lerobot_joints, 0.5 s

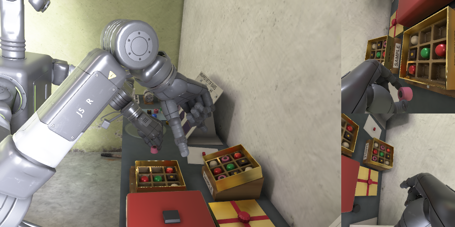R joints 76 68 -25 97 85 -90 -44, 499 -422 327, 44 -29 -85, 56 83 0, 72, tips 15 -12 123, 16 105 124, 6 44 75, -10 40 66, -21 39 60. L joints 82 15 -82 113 33 -90 37, 475 -33 97, 35 32 -88, -70 71 -2, 12, tips 15 -27 124, 15 -63 126, 7 -45 64, -10 -42 57, -22 -41 52. Torso joints 232. Base. Camera 362 -855 542, 18 92 -35, 98 -16 8
{"right_j1.pos": 76.2, "right_j2.pos": 67.8, "right_j3.pos": -25.1, "right_j4.pos": 97.3, "right_j5.pos": 85.2, "right_j6.pos": -89.9, "right_j7.pos": -43.8, "right_grip.pos": 75, "right_thumb_x.pos": 15.1, "right_thumb_y.pos": -12.3, "right_thumb_z.pos": 123.0, "right_index_x.pos": 15.6, "right_index_y.pos": 105.5, "right_index_z.pos": 123.8, "right_middle_x.pos": 5.9, "right_middle_y.pos": 43.9, "right_middle_z.pos": 74.8, "right_ring_x.pos": -10.0, "right_ring_y.pos": 39.9, "right_ring_z.pos": 66.3, "right_little_x.pos": -21.0, "right_little_y.pos": 39.3, "right_little_z.pos": 60.1, "left_j1.pos": 81.6, "left_j2.pos": 15.4, "left_j3.pos": -82.3, "left_j4.pos": 112.6, "left_j5.pos": 33.3, "left_j6.pos": -89.8, "left_j7.pos": 37.4, "left_grip.pos": 13, "left_thumb_x.pos": 15.0, "left_thumb_y.pos": -27.0, "left_thumb_z.pos": 124.5, "left_index_x.pos": 15.2, "left_index_y.pos": -63.5, "left_index_z.pos": 125.5, "left_middle_x.pos": 6.8, "left_middle_y.pos": -44.8, "left_middle_z.pos": 64.4, "left_ring_x.pos": -10.5, "left_ring_y.pos": -41.6, "left_ring_z.pos": 57.4, "left_little_x.pos": -21.6, "left_little_y.pos": -41.3, "left_little_z.pos": 51.8, "t1.pos": 232.3, "forward.pos": 0.0, "left.pos": 0.0, "turn_left.pos": 0.0}

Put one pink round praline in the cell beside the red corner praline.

{"right_j1.pos": 76.0, "right_j2.pos": 67.7, "right_j3.pos": -25.1, "right_j4.pos": 97.5, "right_j5.pos": 85.1, "right_j6.pos": -89.8, "right_j7.pos": -43.6, "right_grip.pos": 75, "right_thumb_x.pos": 14.9, "right_thumb_y.pos": -12.0, "right_thumb_z.pos": 123.1, "right_index_x.pos": 15.8, "right_index_y.pos": 105.6, "right_index_z.pos": 124.2, "right_middle_x.pos": 5.8, "right_middle_y.pos": 43.2, "right_middle_z.pos": 75.0, "right_ring_x.pos": -10.0, "right_ring_y.pos": 39.9, "right_ring_z.pos": 66.1, "right_little_x.pos": -21.6, "right_little_y.pos": 39.4, "right_little_z.pos": 60.6, "left_j1.pos": 78.2, "left_j2.pos": 6.4, "left_j3.pos": -86.8, "left_j4.pos": 102.0, "left_j5.pos": 27.5, "left_j6.pos": -86.1, "left_j7.pos": 39.7, "left_grip.pos": 0, "left_thumb_x.pos": 15.7, "left_thumb_y.pos": -35.0, "left_thumb_z.pos": 122.8, "left_index_x.pos": 16.4, "left_index_y.pos": -55.4, "left_index_z.pos": 123.5, "left_middle_x.pos": 6.8, "left_middle_y.pos": -45.0, "left_middle_z.pos": 64.5, "left_ring_x.pos": -10.7, "left_ring_y.pos": -41.8, "left_ring_z.pos": 57.2, "left_little_x.pos": -21.0, "left_little_y.pos": -40.8, "left_little_z.pos": 52.2, "t1.pos": 233.2, "forward.pos": 0.0, "left.pos": -0.1, "turn_left.pos": 0.0}
